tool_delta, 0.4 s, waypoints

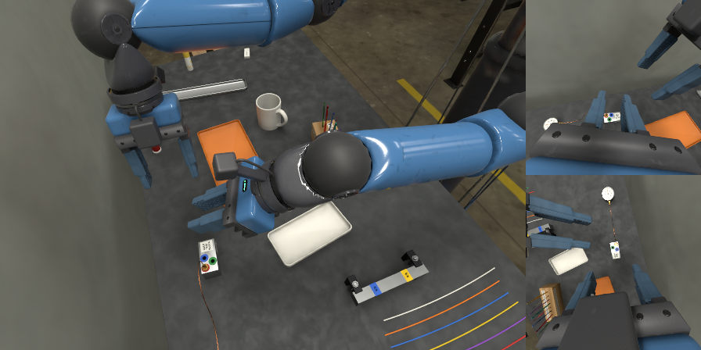R -176 383 284, 7 96 -27, -97 0 -24, 67. L -117 396 212, -83 56 3, 4 0 100, 29. Base. Camera 714, -5 81 58, 100 6 0

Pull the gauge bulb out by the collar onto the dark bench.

R474500591 L421500553 B500500500
